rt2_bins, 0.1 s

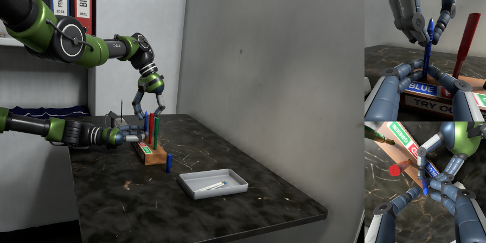R 565 256 875, -6 1 -100, -86 51 6, 19, tips 0 -19 145, 12 18 147, -12 17 146. L 556 251 814, 97 26 0, 26 -97 -1, 4, tips 0 11 144, 12 -10 146, -12 -10 146. Base. Camera 347 -709 1161, 33 90 -29, 95 -31 9

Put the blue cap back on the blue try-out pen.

0 126 125 142 129 130 131 212 128 128 128 128 128 128 128 128 128 128 128 128 128 128 128 255 128 128 128 128 128 128 128 128 128 128 128 128
